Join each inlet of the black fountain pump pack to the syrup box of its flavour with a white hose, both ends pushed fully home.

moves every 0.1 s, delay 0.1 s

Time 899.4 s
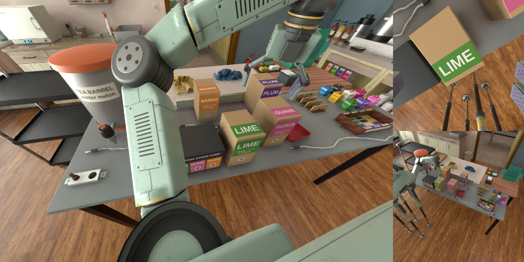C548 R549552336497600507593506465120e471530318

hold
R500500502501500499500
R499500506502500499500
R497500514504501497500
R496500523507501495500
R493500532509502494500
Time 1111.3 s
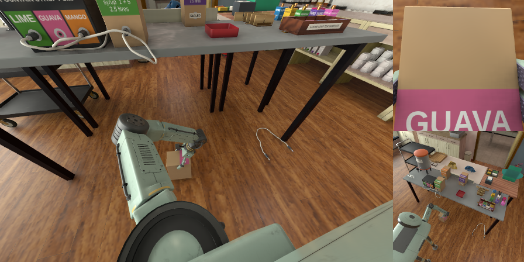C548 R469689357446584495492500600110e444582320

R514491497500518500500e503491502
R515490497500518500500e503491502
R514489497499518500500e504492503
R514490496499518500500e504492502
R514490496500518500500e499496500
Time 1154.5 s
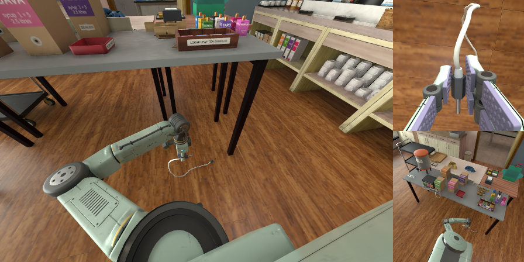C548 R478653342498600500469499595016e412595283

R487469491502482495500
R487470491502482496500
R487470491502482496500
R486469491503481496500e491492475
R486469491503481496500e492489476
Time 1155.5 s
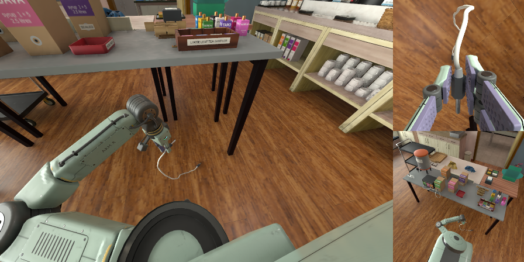C548 R464620332509599514416499554016e404587258

R486469491503481498500e497484481
R486470492503482498500e498483482
R488474493503485499500e498483483
R490479494502488499500e499481483
R494487496501492500500e500478486
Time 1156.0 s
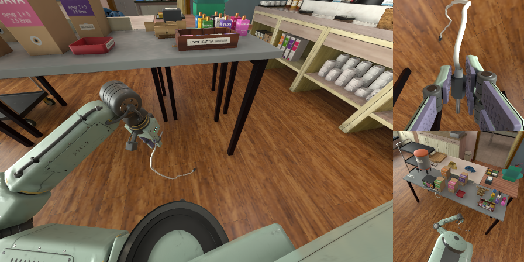C548 R457605328506597523403500525016e402579248

R496491498501495500500e501482490
Re501489494
R499498500500499499500
hold
R500500500500500500500
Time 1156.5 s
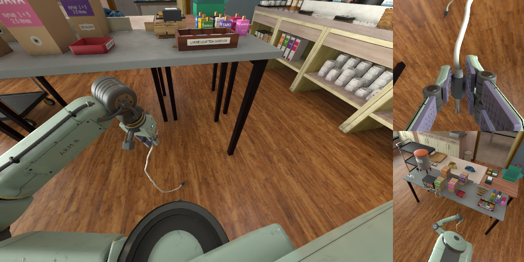C548 R455601327505597524402500518016e403572243

hold
hold
hold
R500499500
R500496500e500497501
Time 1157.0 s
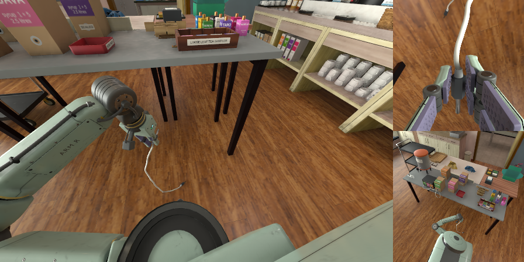C548 R455601327505597524402500519016e403572243

R500492500e500492500
R500488500e500488500
R500485500e500485500
R500481500e500482500
R500478500e500480501
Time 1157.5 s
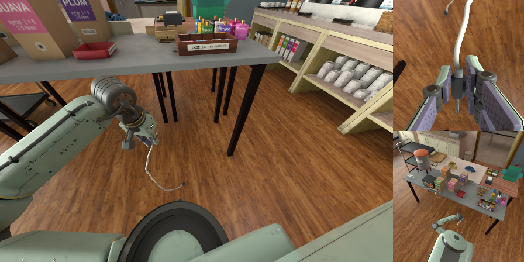C548 R455601327505597524402500519016e403573243

R500476500e500478501
R500476500e500477501
R500478500e500478500
R500480500e500479500
R500478500e500478500
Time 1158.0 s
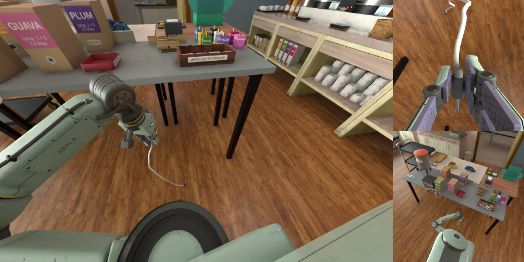C548 R455600327505597524402500519016e403572244

R500478500e500478500
R500479500e500479500
R500481500e500481500
R500483500e500483500
R500485500e500484500
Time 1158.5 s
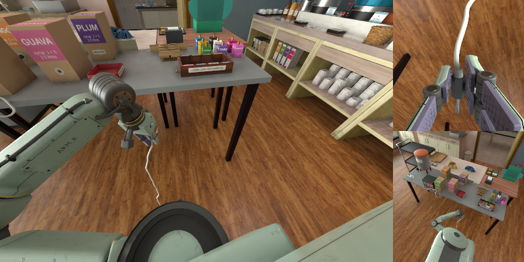C548 R455599327505597524402500519016e403572244

R500483500e500482500
R500481500e500481500
R500482500e500482500
R500481500e500482500
R500484500e500484500
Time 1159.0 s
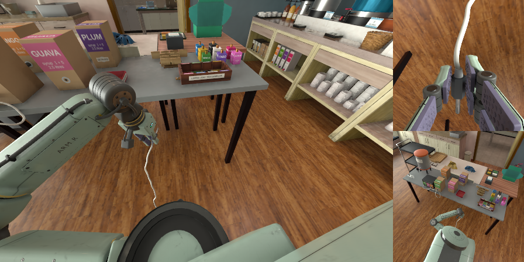C548 R455600327505597524402500519016e403572244

R500485500e500485501
R500483500e500482500
R500480500e500480500
R500481500e500481500
R500482500e500482501
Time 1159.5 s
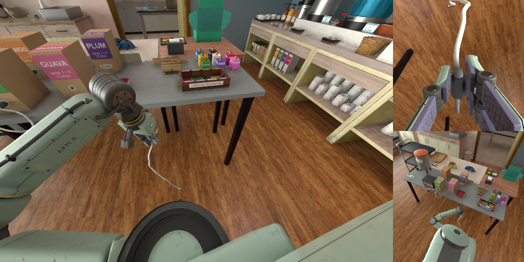C548 R455599327505597524402500519016e403572244

R500480500e500480500
R500480500e500480500
R500481500e500481500
R500483500e500482500
R500482500e500482500
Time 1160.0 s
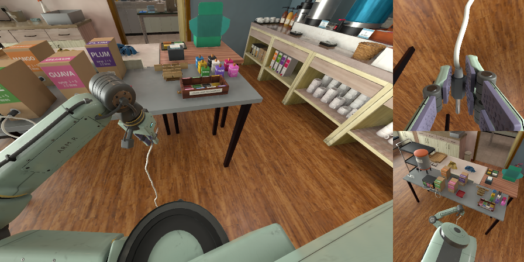C548 R455600327505597524402500519016e403572244

R500483500e500483500
R500482500e500483501
R500481500e500481500
R500482500e500481500
R500480500e500480500
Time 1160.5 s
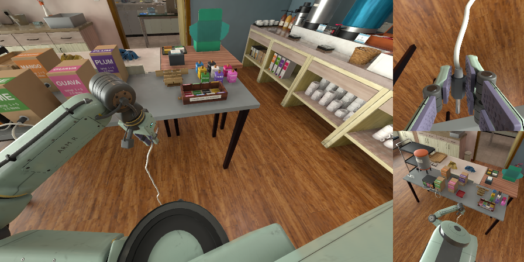C548 R455599327505597524402500519016e403572244

R500481500e500481500
R500483500e500482500
R500481500e500481500
R500481500e500481500
R500482499e500482500
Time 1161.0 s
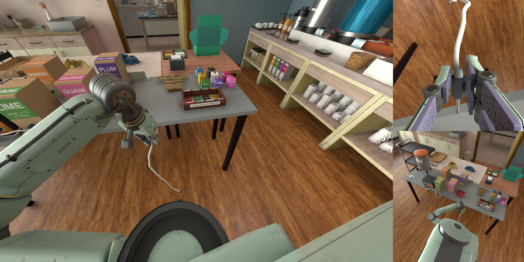C548 R455599327505597524402500519016e403572244

R500480500e500480500
R500481500e500481500
R500482500e500482500
R500484500e500483500
R500486500e500484500
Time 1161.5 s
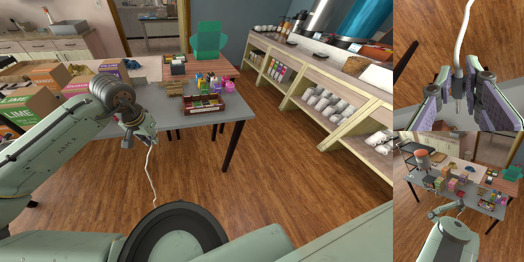C548 R455600327505597524402500519016e403572244

R500490500e500487500
R500494500e500491499
Re500496499
R500499500
hold
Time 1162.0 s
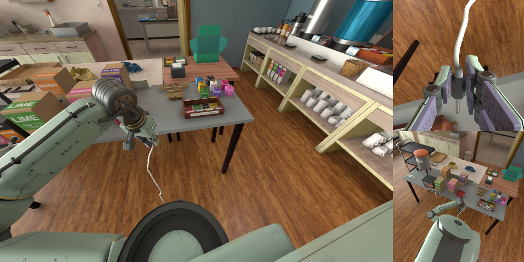C548 R455602327505597524402500519016e403573243

hold
hold
hold
hold
B501502501
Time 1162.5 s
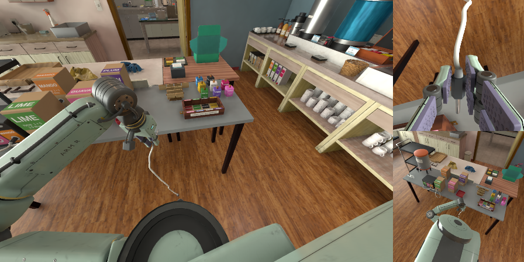C548 R455602327505597524402500519016e403572243

B504506503
B506511505
B508514507
B510518509
B513521510
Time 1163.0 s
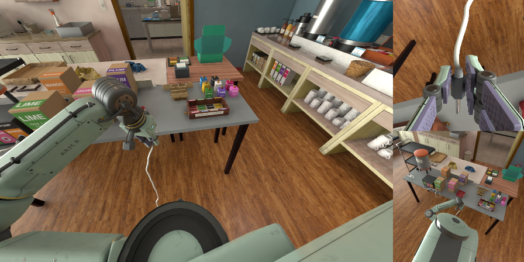C548 R455602327505597524402500519016e404572244

B515525511
B516528513
B518531515
B520534517
B521536518
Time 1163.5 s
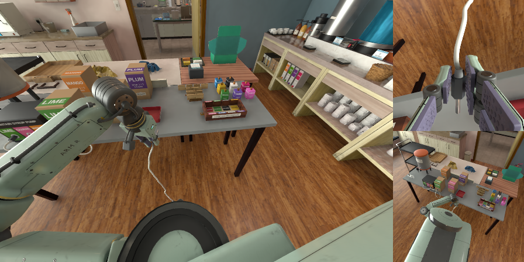C548 R455602327505597524402500519016e405572244

B522538518
B523540519
B524542520
B525544521
B526545522
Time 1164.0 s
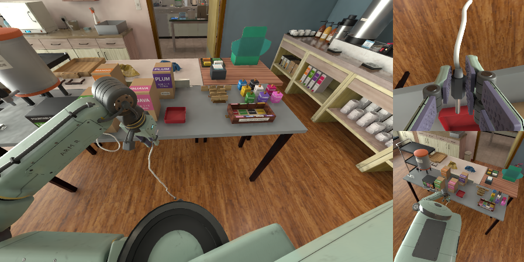C548 R455602327505597524402500519016e406572244

B526546523
B527547523
B526546522
B526546522
B526545522
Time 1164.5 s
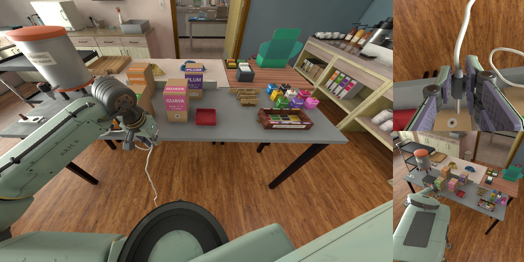C548 R455602327505597524402500519016e406572244

B526545521
B525545521
B524543521
B523540520
B522538518
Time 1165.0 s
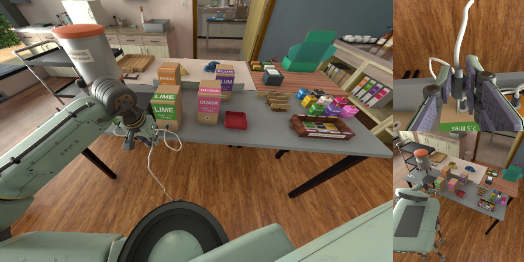C548 R455602327505597524402500519016e406572244

B521535517
B520533516
B518530515
B515528513
B514524512
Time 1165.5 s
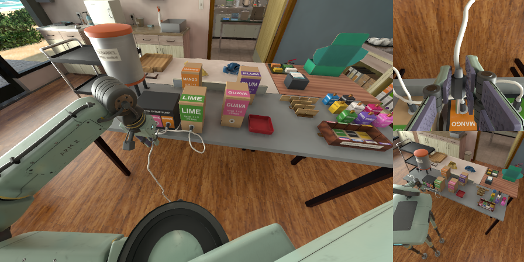C548 R455602327505597524402500519016e405572243

B512520510
B510516508
B507513506
B505510504
B503505502
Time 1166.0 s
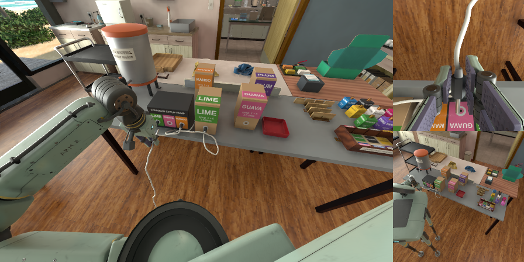C548 R455602327505597524402500519016e403572243

hold
hold
hold
hold
hold
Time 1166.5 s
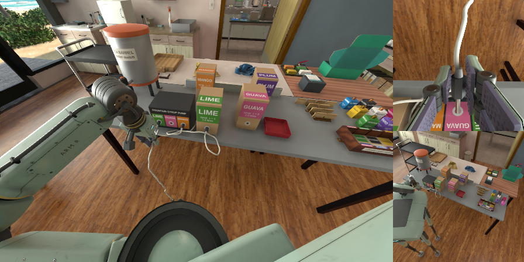C548 R455602327505597524402500519016e403572243

hold
hold
hold
hold
hold
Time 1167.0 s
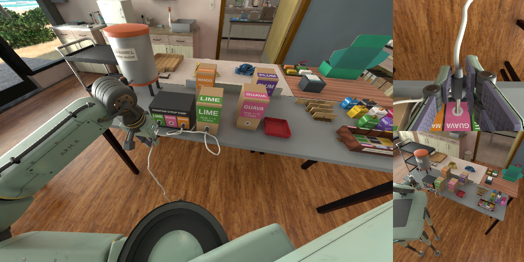C548 R455602327505597524402500519016e403572243

hold
hold
hold
hold
hold
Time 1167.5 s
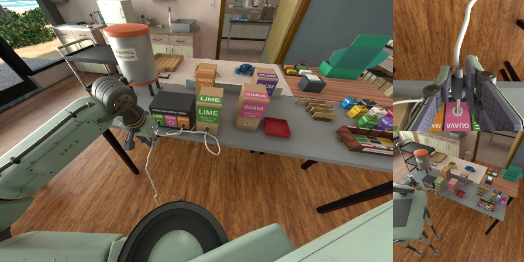C548 R455602327505597524402500519016e403572243

hold
hold
hold
hold
hold
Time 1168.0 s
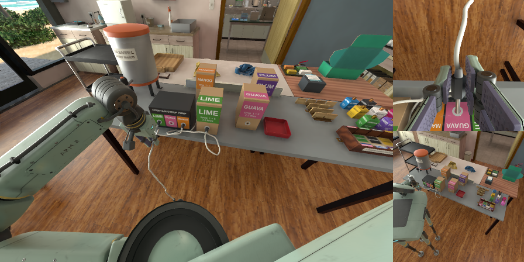C548 R455602327505597524402500519016e403572243

hold
hold
hold
hold
hold
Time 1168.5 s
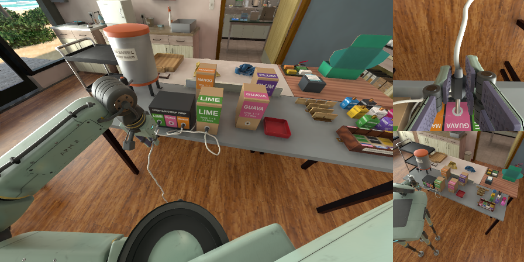C548 R455602327505597524402500519016e403572243

hold
hold
hold
hold
hold
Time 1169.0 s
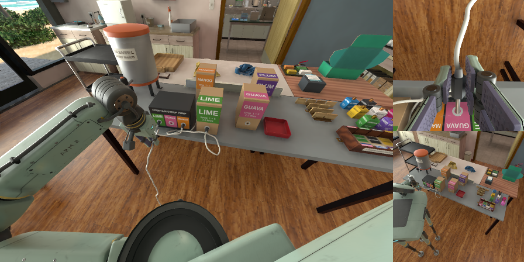C548 R455602327505597524402500519016e403572243

hold
hold
hold
hold
hold
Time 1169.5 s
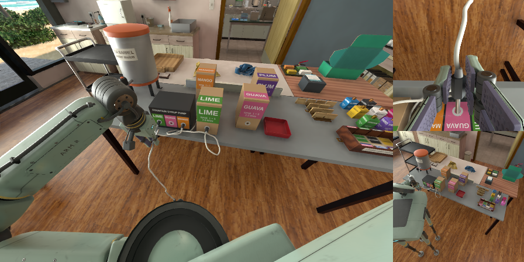C548 R455602327505597524402500519016e403572243

hold
hold
hold
hold
hold
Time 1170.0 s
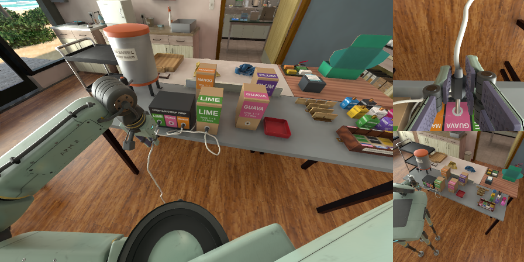C548 R455602327505597524402500519016e403572243

hold
hold
hold
R501502504
R503505510499499500500
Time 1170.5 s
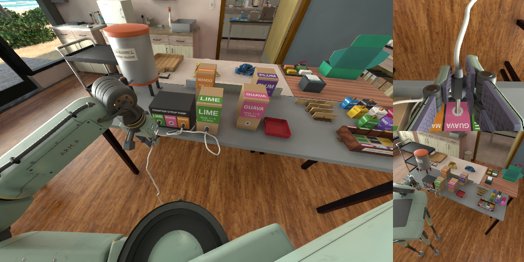C548 R455602327505597524402500519016e403572243

R505509519498499500500
R507512526498499501500
R508515532497498501500
R509516535497497501500
R509517533498498501500e506497534
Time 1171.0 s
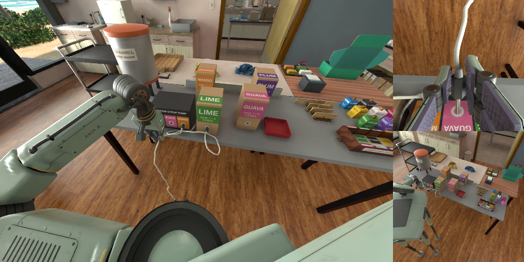C548 R459608340503598519401500516016e403571256

R507517528499499501500
R505517520499499500500
R503517513
R502516509
R501514506
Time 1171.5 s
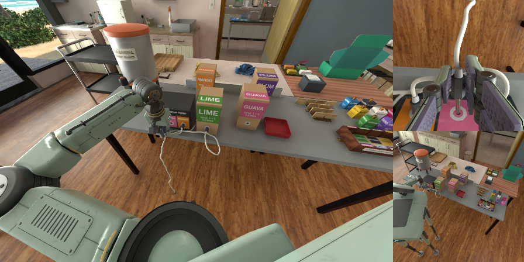C548 R461617352503599517401500514016e406573270

R501511503
R500507502
hold
hold
hold
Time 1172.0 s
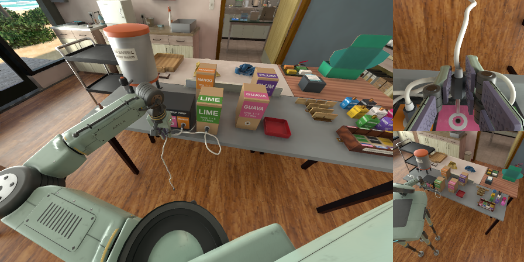C548 R462621353503598517401500514016e406575271

hold
hold
hold
R501500503500499500505
R501501506
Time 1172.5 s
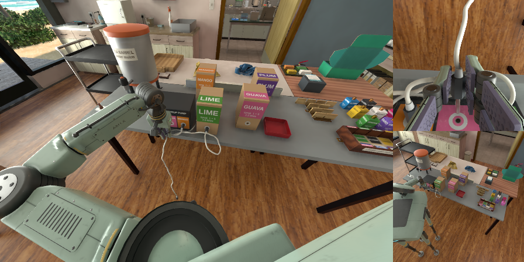C548 R462621353503598517401500514016e406575271

R501501510
R502500512
R503500513e504497511
R502499512e504496510
R501496508e502495505
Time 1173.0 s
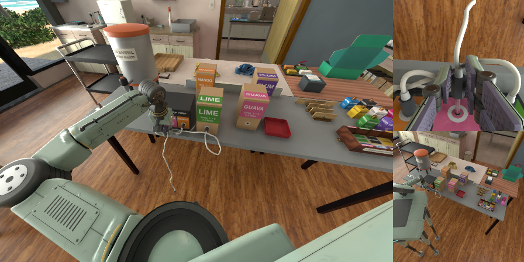C548 R462621359502599517401500513017e408575276

R501493504
R501493505
R501496507
R502499511
R503499515
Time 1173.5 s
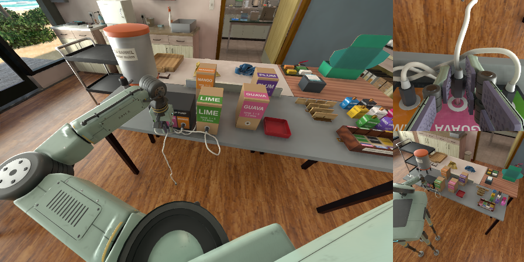C548 R463619361503599516401500513017e409573278

R503499516
R503499517
R502500513
hold
hold
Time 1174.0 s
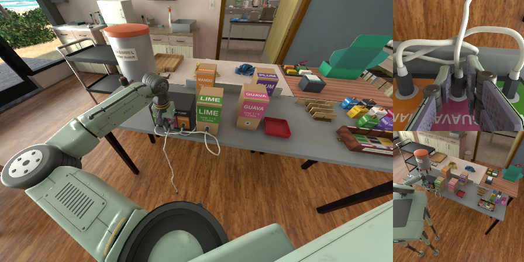C548 R464619366502599515401500513017e411573284

hold
hold
hold
R501500503
R500500499
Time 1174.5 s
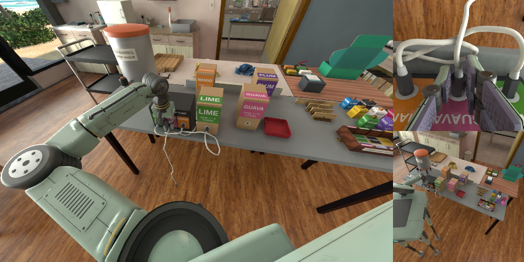C548 R463619366502599515401500513017e411573284

hold
R500500499501500500500
hold
hold
hold
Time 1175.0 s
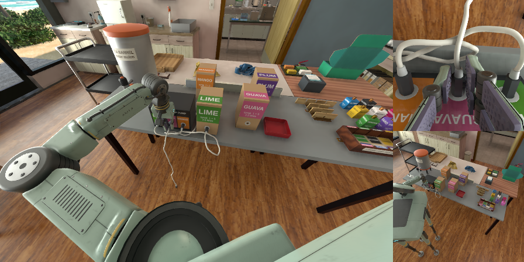C548 R463619365502598517401500513017e410573282

hold
hold
hold
hold
hold
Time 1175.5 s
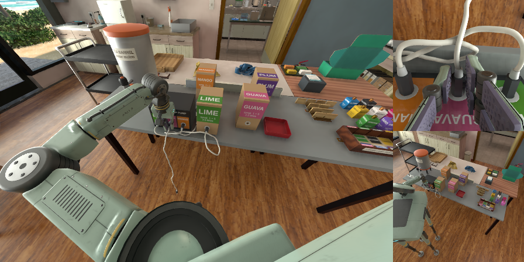C548 R463619365502598517401500513017e410573282

hold
hold
hold
hold
hold
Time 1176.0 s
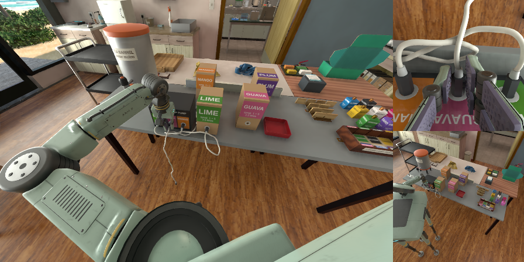C548 R463619365502598518401500513017e410573282

hold
hold
hold
hold
hold
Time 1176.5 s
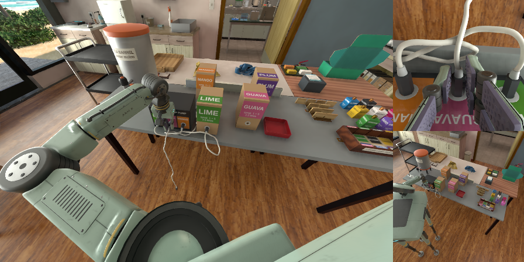C548 R463619365502598518401500513017e410573282

hold
hold
hold
hold
hold
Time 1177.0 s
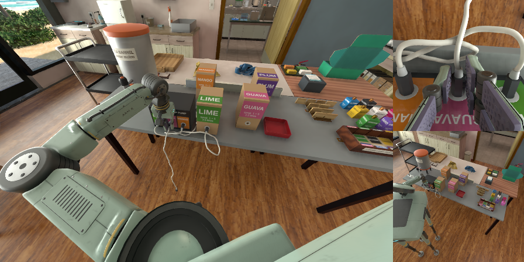C548 R463619365502598518401500513017e410573282

hold
hold
hold
hold
hold
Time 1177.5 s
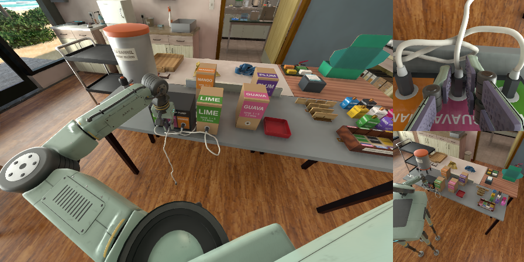C548 R463619365502598518401500513017e410573282

hold
hold
hold
hold
hold
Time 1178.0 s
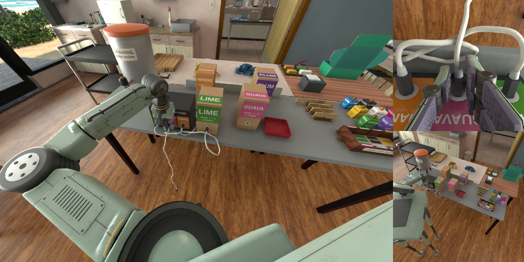C548 R463619365502598518401500513017e410573282

hold
hold
hold
hold
hold
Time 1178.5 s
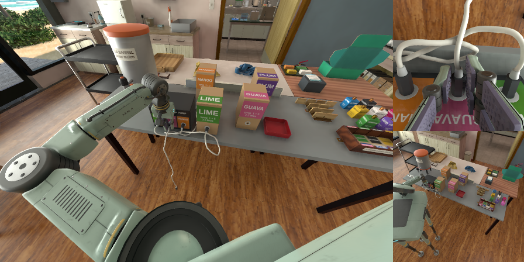C548 R463619365502598518401500513017e410573282

hold
hold
hold
R500499500500500500514
hold
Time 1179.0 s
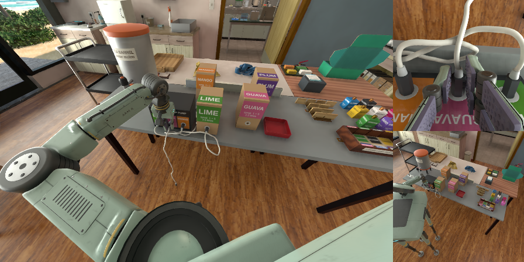C548 R463619365502598518401500513017e410573282

hold
R500500500
hold
hold
hold
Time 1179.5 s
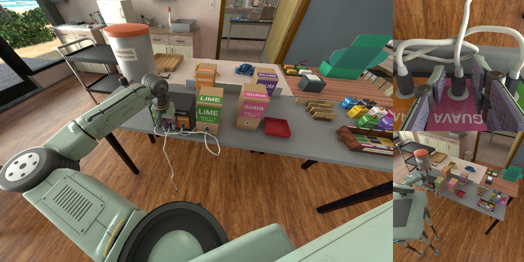C548 R463619365502598518401500513031e410573282

hold
hold
R500497500500500500540
R499493498500499500540
R498487493500497500540
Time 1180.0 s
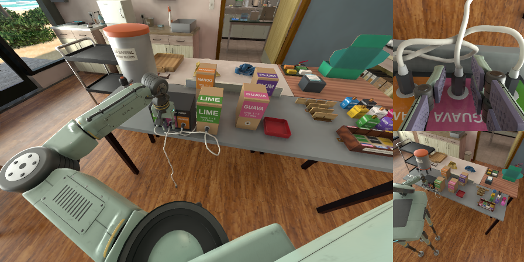C548 R463618365502598518401500513032e410573282

R496482487500495500540e497487490
R493476480500492500540
R490474475499488500540
R487477471498485499540
R485483469498483499533
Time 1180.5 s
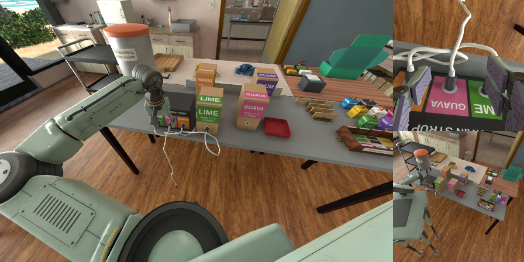C548 R460607356500598517400500498071e408567275

R483490470497481499500
R483496472495481499500e495492476
R482502474494481498500e496494477
R482506475494481498500e496497477
R482507477495482498500
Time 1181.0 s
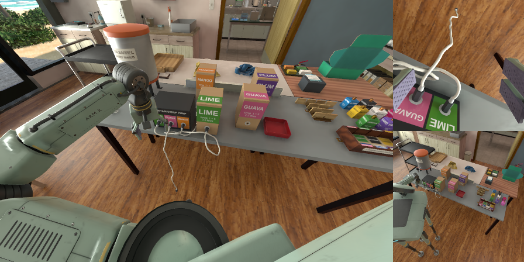C548 R451604341497599510407501464100e405563261

R482508477495482497500
R484510479494482497500
R487514483494482496500
R490518488495483495500
R493522491495482494500
